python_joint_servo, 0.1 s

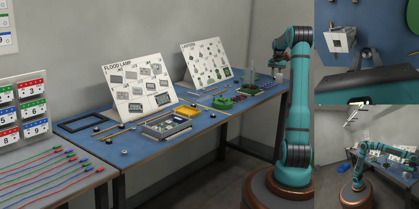R joints 56 19 91 0 70 20, 488 -642 15, 0 0 -100, 97 23 0, 29. Base. Camera -501 1696 730, 62 -70 -36, -75 -66 1
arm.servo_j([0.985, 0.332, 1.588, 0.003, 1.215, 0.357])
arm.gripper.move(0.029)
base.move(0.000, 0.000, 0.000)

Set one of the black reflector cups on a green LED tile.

arm.servo_j([0.985, 0.328, 1.576, 0.003, 1.230, 0.357])
arm.gripper.move(0.019)
